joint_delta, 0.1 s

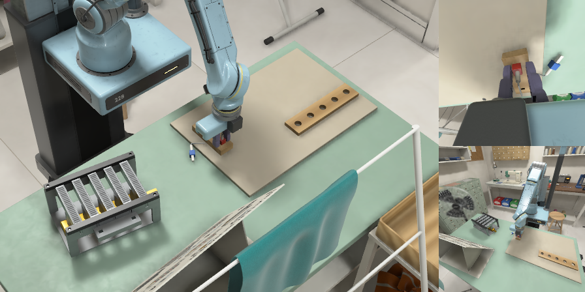R joints -14 34 -16 108 2 46 -21, 546 15 43, 0 0 -100, -3 -100 0, 22. Torso joints 517. Camera 1408 -803 1369, -48 45 -75, 66 75 3

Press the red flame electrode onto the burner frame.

R501501500499500499499500
